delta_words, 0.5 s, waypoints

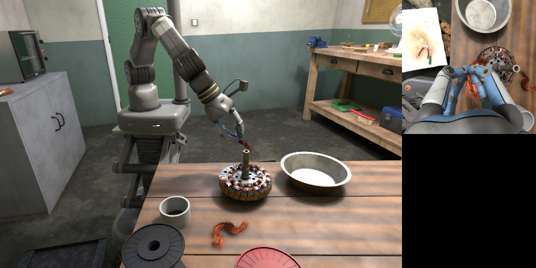R 92 285 619, 55 83 -9, -60 31 -74, 7, tips 0 -7 122, 6 0 123, 0 13 123, -13 0 123. Camera 406, -2 41 91, 100 4 0

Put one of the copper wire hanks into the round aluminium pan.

R right 158 down 30 near 41 tipnear 2 cw 27 tipright 15 close 7t500502499i496500498m500495498r505500498
